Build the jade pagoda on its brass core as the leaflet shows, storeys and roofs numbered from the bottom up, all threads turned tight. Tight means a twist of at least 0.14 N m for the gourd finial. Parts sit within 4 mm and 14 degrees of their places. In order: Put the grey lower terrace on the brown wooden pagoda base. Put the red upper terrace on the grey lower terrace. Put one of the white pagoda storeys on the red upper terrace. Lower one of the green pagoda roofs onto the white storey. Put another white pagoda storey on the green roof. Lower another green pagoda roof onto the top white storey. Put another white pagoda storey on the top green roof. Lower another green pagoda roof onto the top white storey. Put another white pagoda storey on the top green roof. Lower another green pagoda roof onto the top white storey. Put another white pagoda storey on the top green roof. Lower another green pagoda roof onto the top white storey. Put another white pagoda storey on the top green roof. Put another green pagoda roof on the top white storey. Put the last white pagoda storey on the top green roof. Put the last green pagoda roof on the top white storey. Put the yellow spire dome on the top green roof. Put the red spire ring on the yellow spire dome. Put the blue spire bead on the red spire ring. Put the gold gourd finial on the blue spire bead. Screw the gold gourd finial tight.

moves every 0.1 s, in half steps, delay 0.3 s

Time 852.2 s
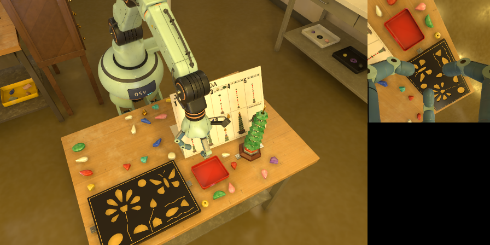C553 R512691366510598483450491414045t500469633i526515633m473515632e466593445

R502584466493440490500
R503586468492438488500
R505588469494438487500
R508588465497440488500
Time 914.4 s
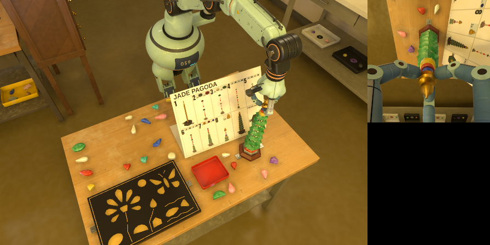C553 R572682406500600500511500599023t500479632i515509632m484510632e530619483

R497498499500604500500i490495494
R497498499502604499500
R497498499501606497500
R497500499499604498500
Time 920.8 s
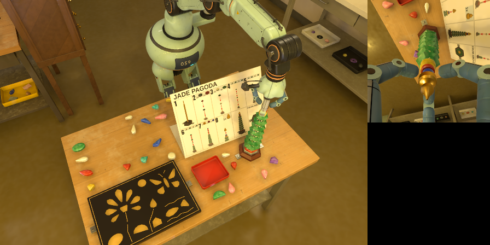C553 R572683406500600500529500596033t500475633i521512632m479513633e530619483

hold
hold
hold
R500500500500502500500t500505500i496498500m504497500
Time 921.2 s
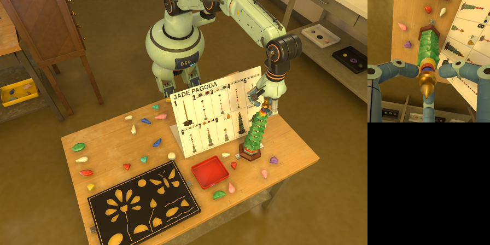C553 R572683406500600500479500598033t500475633i521512632m479513633e530620483

R500500500500504500500
R500500500500508500500t500505500m504497500
R500500500499512498500t500499500i496498501m505498500
R500500500500514500500i496498500m505498500
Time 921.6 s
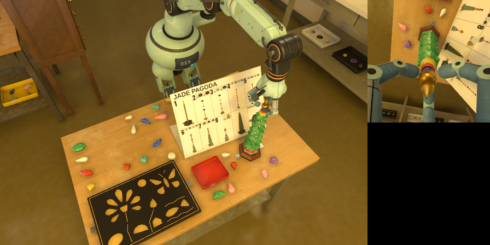C553 R572682406500600500479500598029t500478633i520511632m480511633e531620483

R498500501500518500500i496497500m500500499
R500502500500536500500t500502499i498499498m503498498
R499500498500558500500t500506497i494497495m507496495
R499500498501580497500t500508495i491495493m511493493
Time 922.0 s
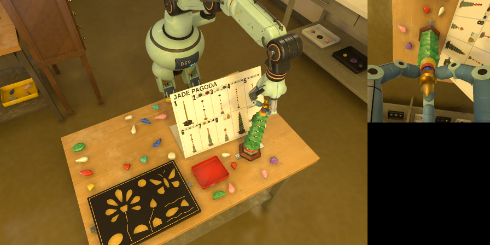C553 R572682406500600500488500599024t500478633i516509633m484510634e531620483

R500500500501596497500t500507496
R500500500500602500500t500507496i490495494m511492493
R499498498500606500500t500508496i489495493m512492492
R497498499500606500500
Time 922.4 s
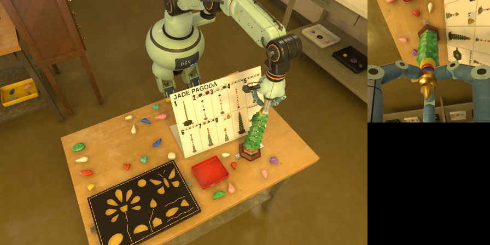C553 R572683406500600500536500593021t500480632i515508632m484510632e530619483

R497498499501604497500i488495493
R497498499501604497500m512491491
R497498499502604499500
R498500501500604500500
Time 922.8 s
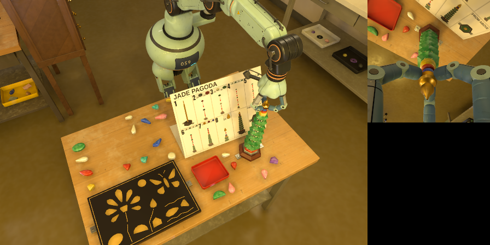C553 R572683406500600500592500540021t500481632i515508631m485511632e531620483

R496500502500604500500
R496498502501606497500
R496498502501604497500
R496498502500604500500
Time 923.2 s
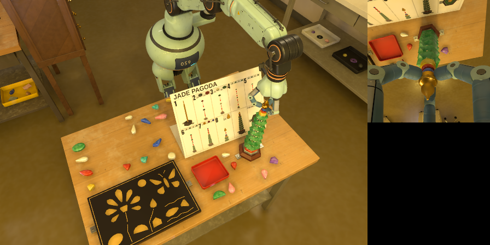C553 R572683406500600500593500463020t500481632i515509632m485511632e531620483

R496500502500604500500
R496500502501604497500
R496498502501606497500
R497498504500604500500
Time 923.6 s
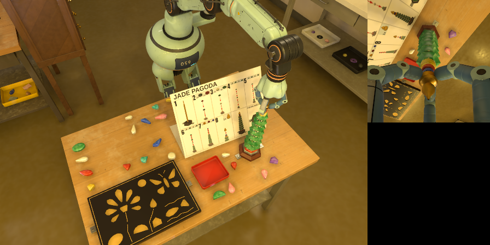C553 R572683406499600500540500408020t500481632i515509632m485511632e531620483

R497500504500606500500
R497500504501604497500
R497498504501604497500
R497498504500604500500
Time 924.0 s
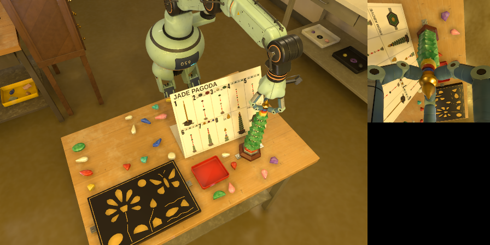C553 R572683406500600500463500407020t500481632i515509632m485511632e531620483

R499500503500604500500
R500500504499604498500i487495491
R500498504501604497500
R501498502502606499500
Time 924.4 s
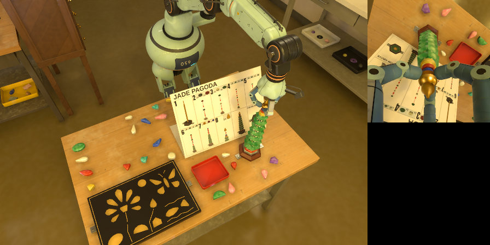C553 R572683406500600500408500461020t500481632i516508632m486510632e531620483

R501500502500602500500
R501498502500586500500
R501498502500570500500
R501498502500540500500i487496493
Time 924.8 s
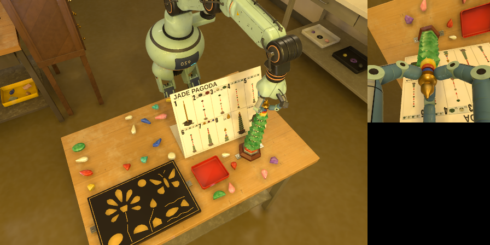C553 R572683406500600500407500538020t500480632i515508632m485510632e530620483

R501498502500512500500
R501498502500502500500t500507496i488497493m510492492
Rt500506497i490497494m509492493
Rt500504498i493498496m506495496
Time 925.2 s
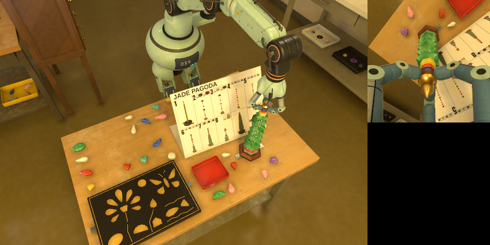C553 R572683406500600500431500572020t500480632i515508632m485510632e531620483

R500500500500496500500t500501499i497499499m502498499
R500500500500492500500t500499500i501500500m500501500
R501500502500482500500t500497500i503501500m498502500
R501500502500470500500t500495500i504502500m496503500
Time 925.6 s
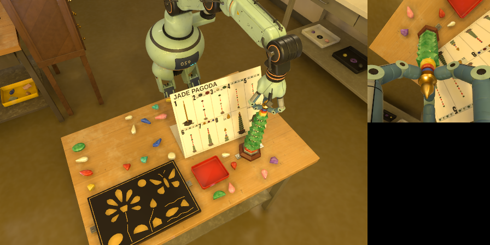C553 R572683406500600500431500572021t500480632i515508632m485510632e531620483

R500500500500448500500t500495500i506504500m494503500
R500500500500428500500t500498500m496502500
R500500500498414501500i503502500m497500500
R500500500498402501500t500501500
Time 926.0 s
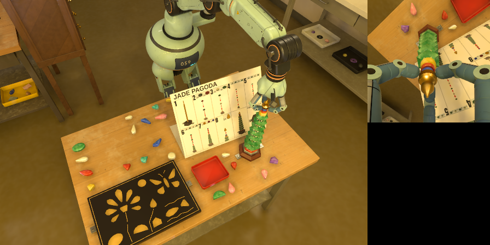C553 R572683406500600500419500558029t500476632i518510632m482512632e530619483

R500500500500400500500
R500500500501396502500i499500500
R499500498499398503500
R500500500500398500500
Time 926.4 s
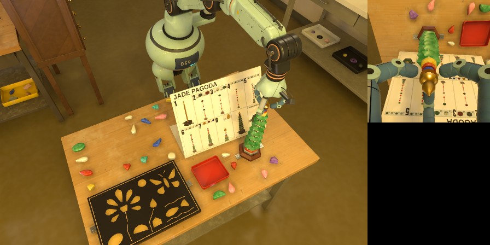C553 R572683406500600499400500505035t500474632i522512632m478513633e530619483

R500500500500398500500
R500500500500400500500
R500500500498398501500
R500500500499396503500
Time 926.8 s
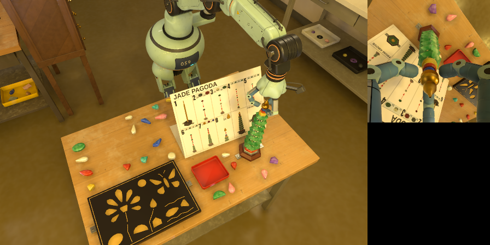C553 R572683406500600500433500426034t500475632i521512632m478512633e530619483

R500500500501396502500
R500502500501398502500
R500500500500398500500
R500498500500398500500
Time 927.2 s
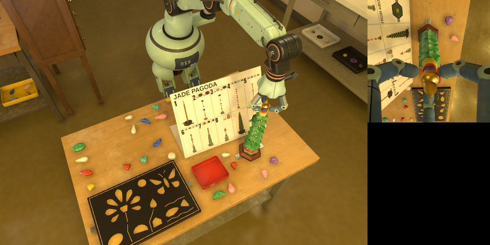C553 R572683406500600500503500400034t500475632i521512632m478512633e530619483

R500500500498398501500
R500500500498398501500
R500500500501398502500
R500500500501398502500
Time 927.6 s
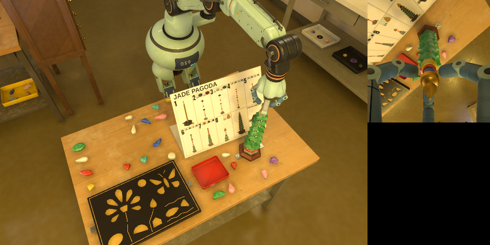C553 R572683406500600500572500431034t500475632i521512632m478512633e530619483

R500500500498396501500
R500500500498396501500
R500500500499398503500
R500502500501398502500
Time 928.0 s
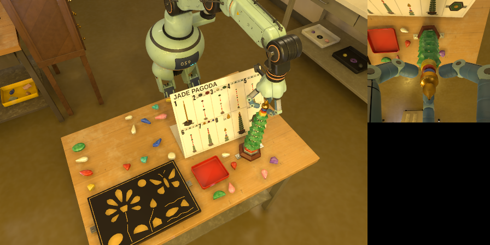C553 R572683406500600500600500501034t500475632i521512632m478512633e530620483

R500500500500398500500
R500500500498398501500
R500498500498398501500
R500500500501398502500
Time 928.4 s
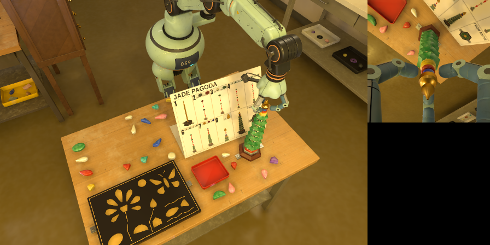C553 R572683406500600500570500571034t500475632i521512632m478512633e530620483

R500500500501414502500
R500500500500432500500
R500500500500460500500
R500500500
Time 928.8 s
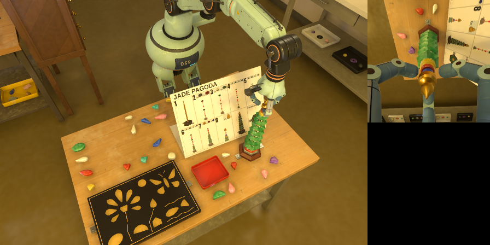C553 R572683406500600500503500600034t500475632i521512632m478512633e530620483

hold
hold
R500500500500502500500t500505500i496498500m504498500
R500500500500504500500
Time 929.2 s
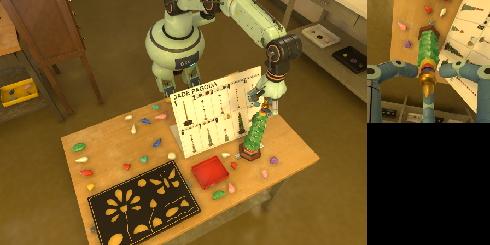C553 R572683406500600500478500598034t500475632i521512632m478512633e531620483

R500500500500508500500i496498500m504498500
R500500500500510500500t500499500i496497500m504498500
R500500500500512500500t500498500i496497500m504498500
R500500500500518500500i496497500m504497500
R500500500500538500500t500502499i498499498m503498498
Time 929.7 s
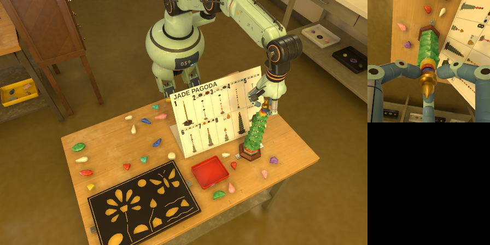C553 R572683406500600500482500598026t500479633i518511632m481511633e531620483

R500500500499560498500t500506497i493497495m507496495
R499502498499580498500t500510495i489495491m511493491
R499500498500596500500i488494492m512492491
R500500500502602499500
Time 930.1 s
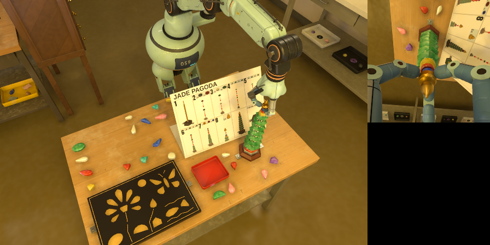C553 R572683406500600500499500600024t500477633i516508633m484510633e531620483

R499498498502604499500i489495493
R499498498500604500500
R497498499500606500500m511491492
R497498499499604498500
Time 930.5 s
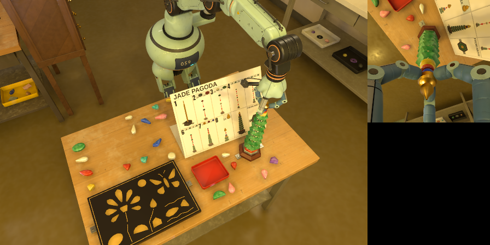C553 R572683406500600500562500579021t500480631i515507631m485511632e530619483

R497498499499606498500
R496498500501606497500
R496498500502604499500
R496498500502604499500
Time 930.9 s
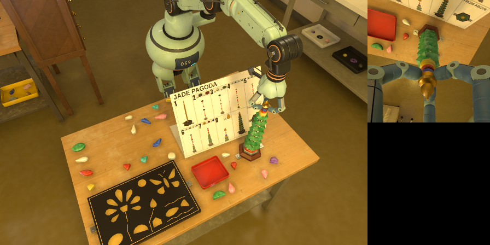C553 R572683406500600500599500512021t500480631i515508631m485511632e531619483

R496498500499602498500
R496498502499606498500
R496498502502606499500
R496498502502606499500
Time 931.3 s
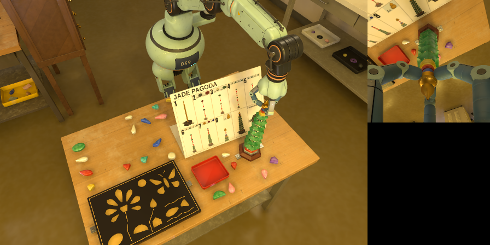C553 R572683406500600500578500438021t500481631i515508631m485511632e531620483

R495498503499604498500
R495498504499604498500i488496493m510490492
R497498504501606497500
R497498504501604497500
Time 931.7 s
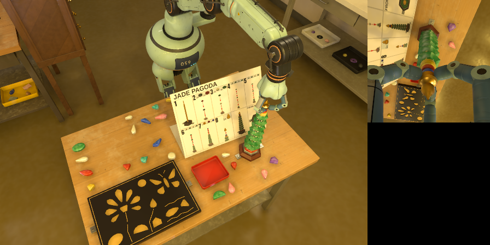C553 R572683406500600500510500401021t500481631i516508632m485511632e531620483

R497498504500604500500
R497498504500604500500
R499500503499602498500
R499498503501604497500
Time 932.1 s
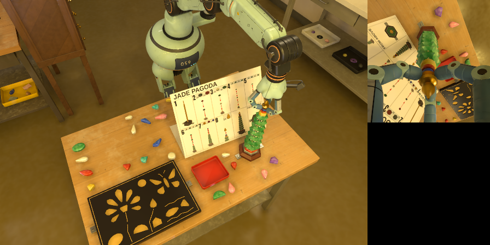C553 R572683406500600500445500417021t500481631i516509632m486511632e530620483

R500498504502604499500
R500500504500604500500
R502498504500602500500
R501498502500586500500
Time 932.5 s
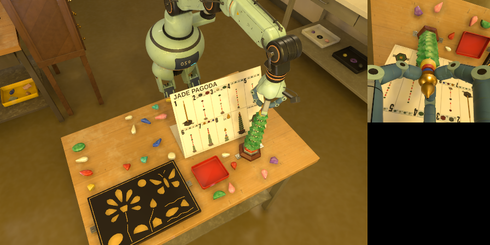C553 R572683406500600500400500490021t500480632i515509632m486511632e530620483

R501498502499568498500
R501498502499540498500
R501498502500514500500
hold
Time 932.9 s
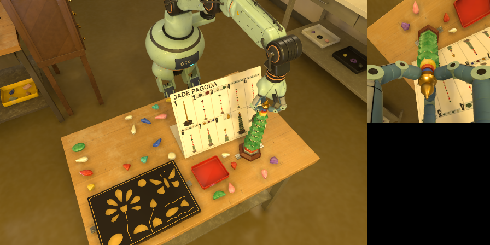C553 R571683406500600500420500559021t500480632i515508632m485510632e530620483

hold
R501498502500496500500t500504498i494498497m505495497
R501500502500492500500t500499500i499500500m501500500
R501500502500482500500t500498500i502501500m498501500
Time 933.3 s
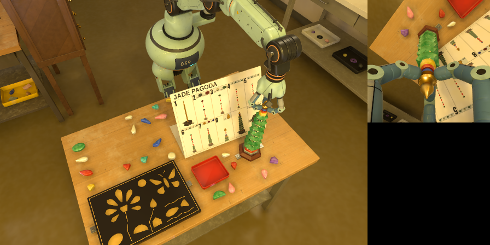C553 R571683406500600500432500573021t500480632i515508632m485510632e530619483

R503500501500470500500t500496500i503502500m497502500
R502500499500450500500t500496500i503502499m496502499
R500500500500428500500t500497500
R500500500499410503500t500500499m498501500
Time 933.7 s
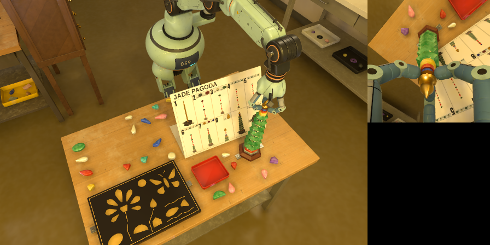C553 R571683406500600500426500568024t500478632i516509632m484511633e530619483

R500500500498398501500t500501500i502501500m498501500
R500500500500392500500i502501501m498500501
R497500499500392500500t500500501
R500500500499394503500
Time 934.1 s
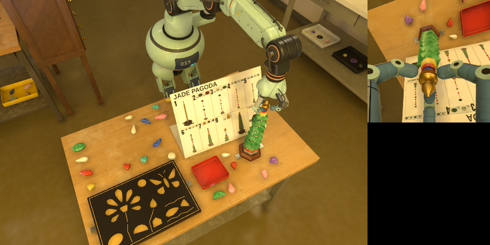C553 R572683406500600500403500523031t500474632i519511632m481513632e531620483

R500500500499392503500i501501500m499500500
R500500500500390500500
R499500498500390500500
R500500500500392500500
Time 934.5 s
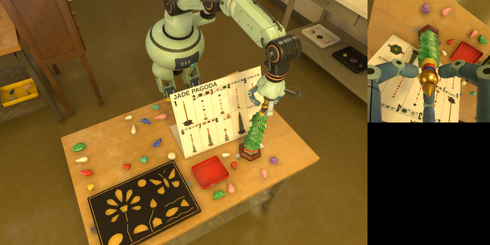C553 R572683406500600500416500446033t500475632i521512632m479512633e530619483

R501500502501392502500
R500500500499392503500
R500500500498392501500
R500500500500392500500
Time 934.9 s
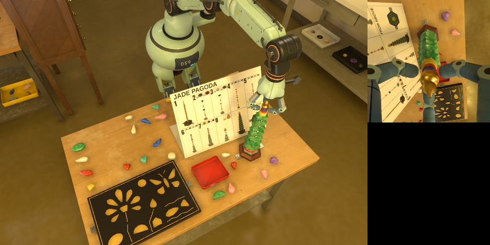C553 R572683406500600500483500402034t500475633i521513632m479513632e530619483

R500500500501390502500
R500500500501392502500
R500500500498392501500
R500500500498394501500
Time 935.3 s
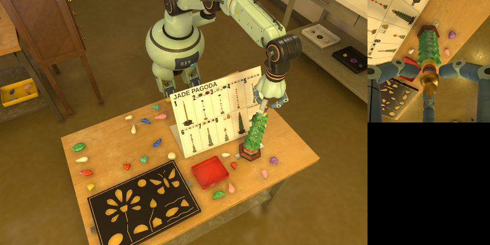C553 R572683406500600500560500420034t500475633i521513632m478513632e530619483

R500498500501392502500
R500500500501392502500
R500502500498392501500
R500500500498392501500
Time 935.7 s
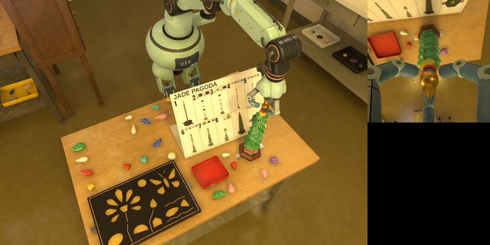C553 R572683406500600499599500489034t500475633i521513632m478513632e530619483

R500498500500394500500
R500500500501410502500
R500500500498430501500
R500500500500460500500
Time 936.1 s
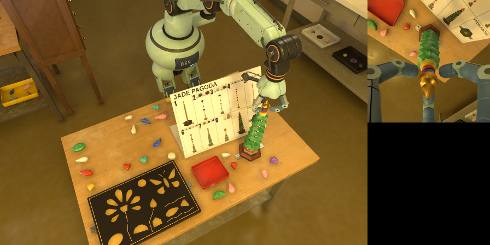C553 R572683406500600500576500565034t500475633i521513632m478513632e530619483

R500500500500486500500
hold
hold
R500500500500504500500t500505500i496498500m504497500
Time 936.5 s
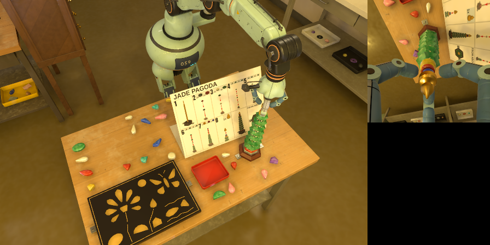C553 R572683406500600500533500594034t500475633i521513632m478513632e530619483

R500500500500506500500
R500500500500508500500t500505500i496498500
R500500500500510500500t500504500i496497500m504498500
R500500500500512500500t500498500i496497500m500501500
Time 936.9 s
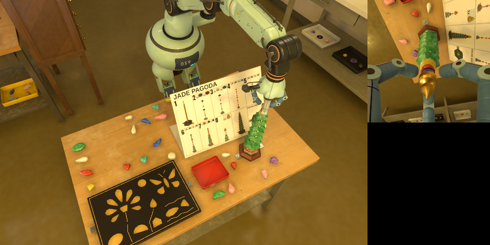C553 R572683406500600500533500594033t500476633i521512632m479512632e530620483

R500500500500518500500
R500500500500536500500t500501499i498499499m503498498
R500500500500558500500t500506497i494497496m508495496
R500500500500578500500t500509496i490495493m512492493
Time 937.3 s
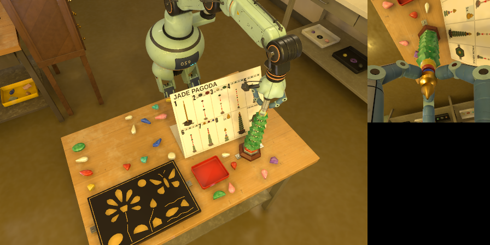C553 R572683406500600500540500592024t500480633i516509633m482511633e530620483

R500500500499592498500t500509495i488494492m513492492
R500500500501598497500m512492492
R498498501502596499500
R497498499502596499500
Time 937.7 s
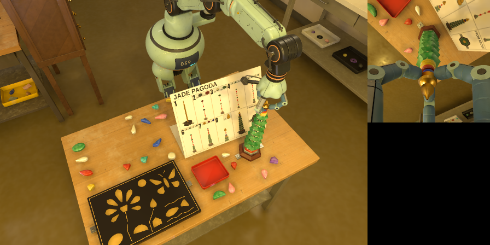C553 R572683406500600500573500568021t500481632i515508632m484511632e531620483

R497498499500598500500
R498498501499598498500
R498498501499596498500
R497498499502596499500
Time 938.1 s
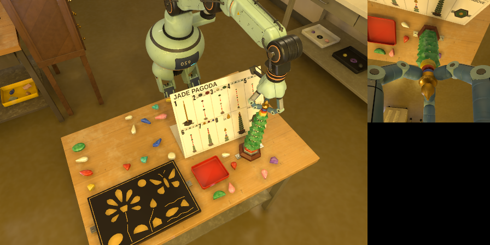C553 R572683406500600500600500502021t500481632i515508632m484511632e531620483

R497498499502596499500
R496498502499596498500
R496498502499594498500
R496498502502584499500
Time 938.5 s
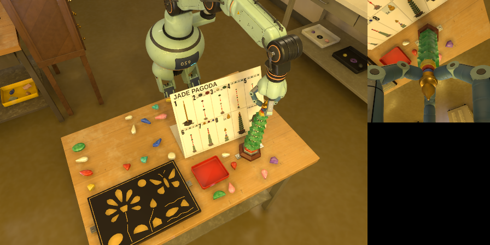C553 R572683406500600500576500434021t500481632i515508632m484511632e531620483

R496498502502572499500
R496498502500562500500
R496498502500556500500
R496498502499554498500
